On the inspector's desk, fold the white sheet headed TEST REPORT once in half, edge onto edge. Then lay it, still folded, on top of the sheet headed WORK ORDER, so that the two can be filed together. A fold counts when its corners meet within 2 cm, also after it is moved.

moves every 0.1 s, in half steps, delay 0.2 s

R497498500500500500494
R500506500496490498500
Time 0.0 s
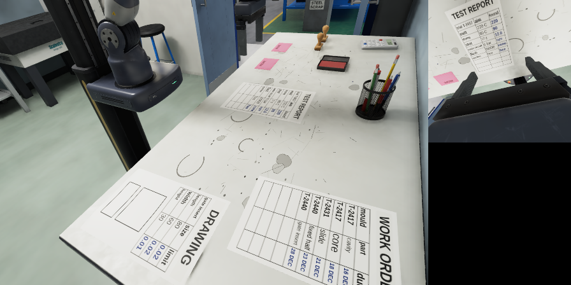C540 R520566439500600501449500414110e448469458

R504520502486476496484
R511534504479462494500
R515540505475452493489
R515544505472446492500
R517544507469446492489
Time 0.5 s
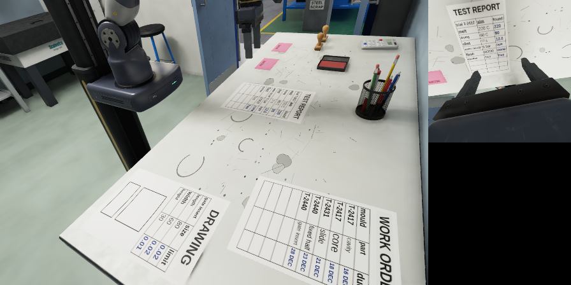C540 R522571440504599490468491406089e449469460

R517544507471446491500
R515542508471446491489
R516542510471448491500
R519544510472448492490
R518542508472448492500
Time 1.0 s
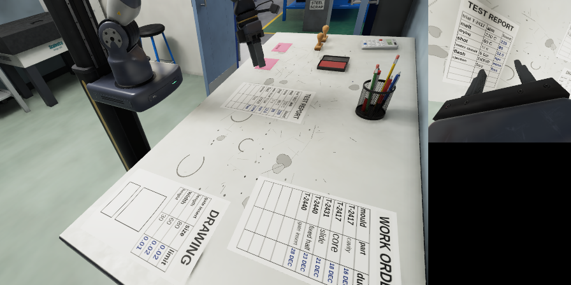C540 R526582441520593470512467406065e453471465

R516540510472448492500
R512536511475452493490
R509526508476456494500
R508520506478458496493
R508522506479462494500
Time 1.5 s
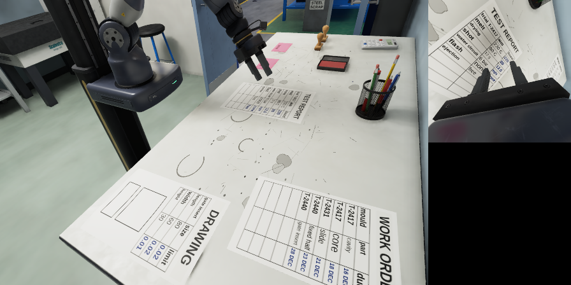C540 R531594443543582462548443433047e461475467

R508528506485468495500
R508536506492480497500
R507542505496492498500
R503544503
R498540501
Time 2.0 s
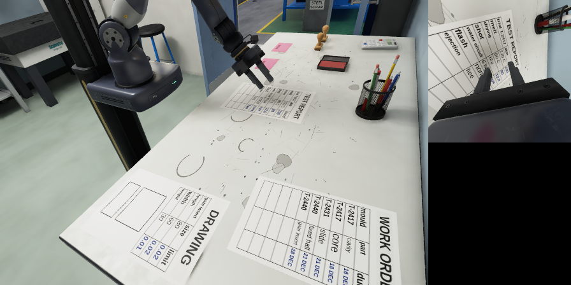C540 R534603445558573465563432462040e469481467

R499524498
R499508498
hold
R497498500
hold
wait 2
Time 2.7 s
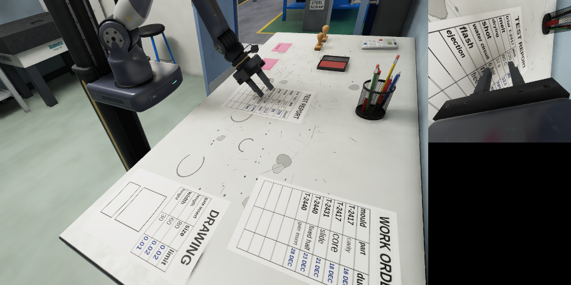C540 R535610446558573465563432462040e475487467

R497498497
hold
hold
R497498500
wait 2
R499504498
R499510498
R497512500
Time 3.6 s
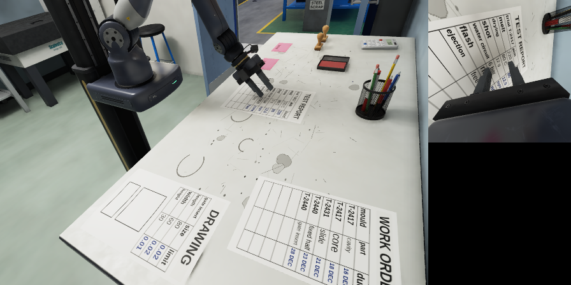C540 R535610446558573465563432462040e475487467

R497510500
R497510500
R499510498
R499498498
hold
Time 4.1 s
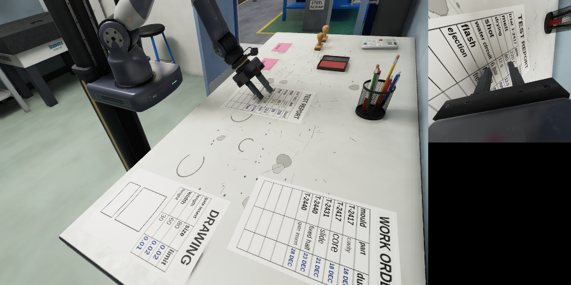C540 R535613446559573465562432462039e477489467

hold
hold
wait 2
R494500511
R485500532
R478500554
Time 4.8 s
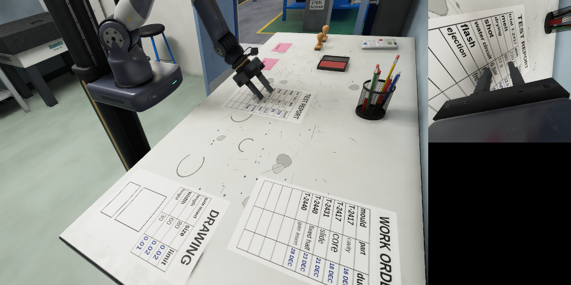C540 R535613446558573465562432462039e477489467

R474500568
R469500577
R468500576
R464500571
R460500561
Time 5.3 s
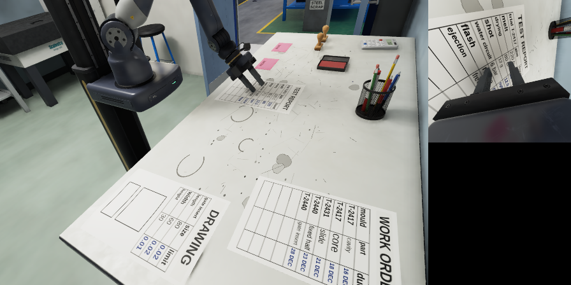C540 R529613460558573465562432462039e476488478

R460500545
R458500531
R468500518
hold
hold
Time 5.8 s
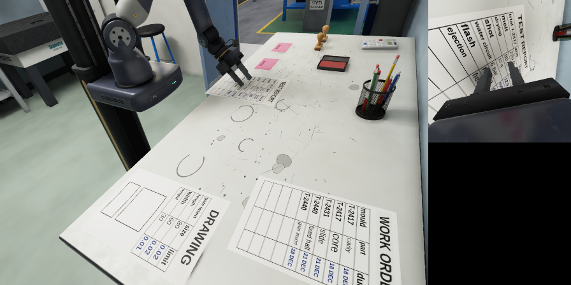C540 R518613476559573465562432462039e472487491

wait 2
R499500498
hold
R490490504
R476472513
R464462523496504498500
R452470531488512495500
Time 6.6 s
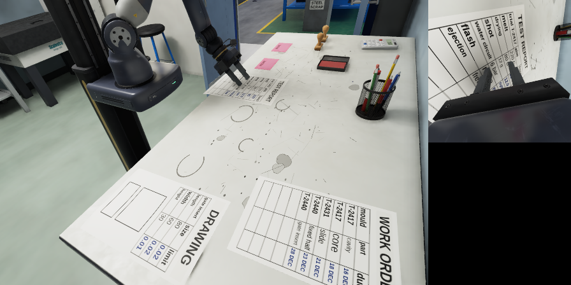C540 R516612477558573465563432462040e470486493

R445484537478522490500
R441494538467530486500
R435500544463534485500
R429502546461536483500
R432504541463536485500
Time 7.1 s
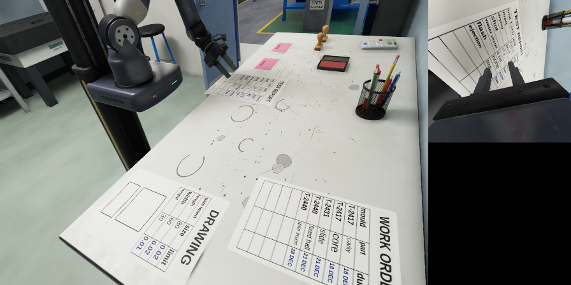C540 R504606486556562445552422465040e461487510

R442506534464534486500
R457520524475526490500
R470542518489512496500
R485552507
R498548494
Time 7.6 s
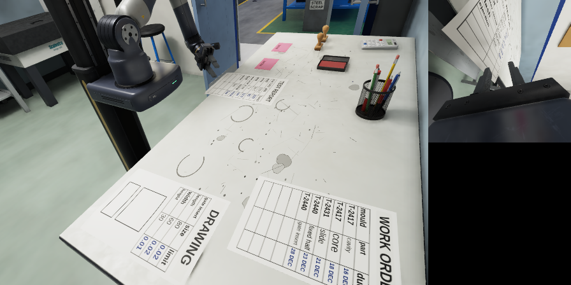C540 R487608497541533415533408480040e455506535

R507536483
R512520474
R515508468
R514502467
R510498475
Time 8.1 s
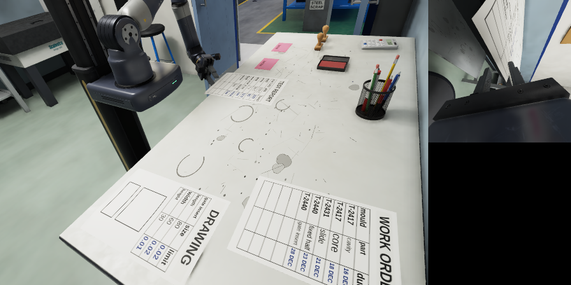C540 R486619496539532414532407481040e458517539

R505494488
R502490496500500500488
R500486500
R500482500500500500480
R499480498
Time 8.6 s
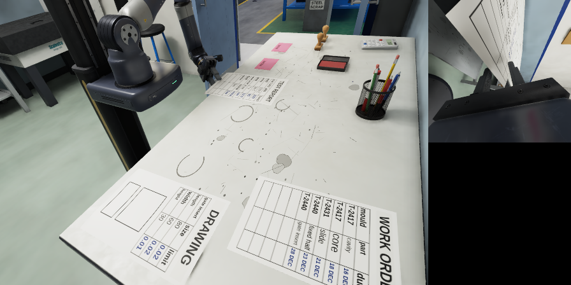C540 R489618491539532414532407481038e462516536

R499482498502500499489
R499486498
R500490500500500500491
hold
R499498498
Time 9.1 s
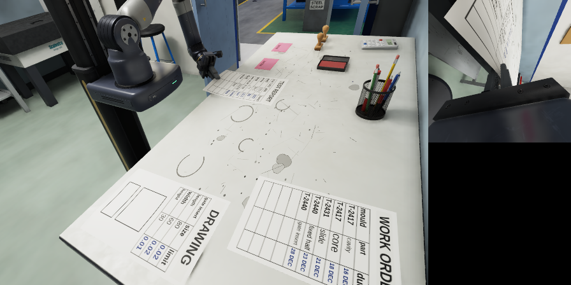C540 R489614491540532414532407480008e461512534

hold
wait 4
R502500499
hold
hold
hold
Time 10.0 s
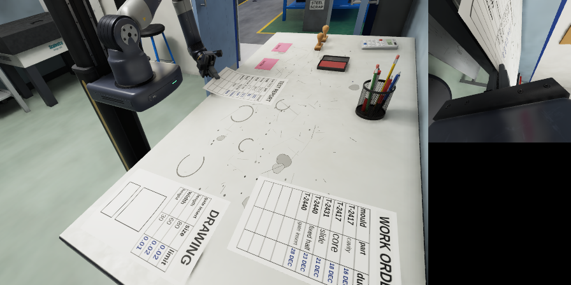C540 R489613491539532414532407480002e461511534

R499484498509500513500
R497468500518500530500
R494456500524500540500
R494446502527500546500
R494434502527500546500
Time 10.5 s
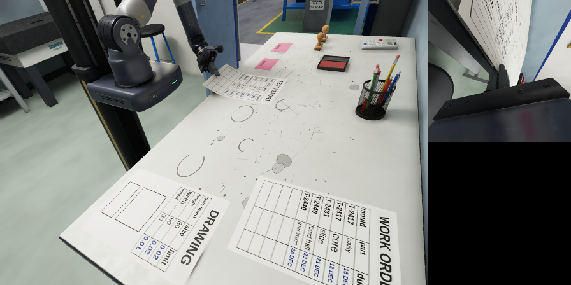C540 R489609491534545417545415473002e459503529

R496426501527500546500
R499426498527502546500
R505434496527502546500
R509446492526500549500
R512460490526498549500
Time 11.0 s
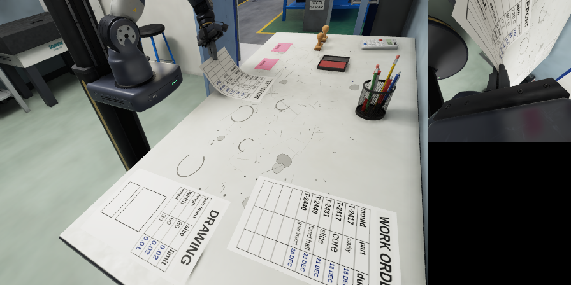C540 R488591491507575434575452454002e451477504

R514476488528498547500
R515488487527500546500
R517498486527500546500
R515506487528500547500
R515514487528500547500
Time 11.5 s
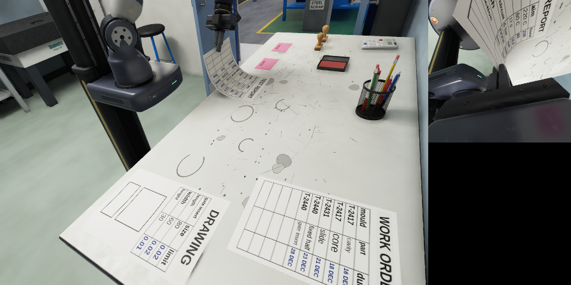C540 R492583489471585456585502448002e454474491

R514520488527500546500
R512526487527500546500
R512530487528500545500
R512532490528500545500
R515536487525500541500
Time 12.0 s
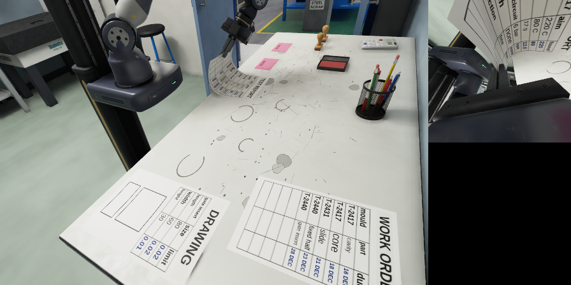C540 R496588486435572478573552455002e473486485

R531544478516500528500
R546546468506500513500
R546534468
R539518474
R519508486502498499500
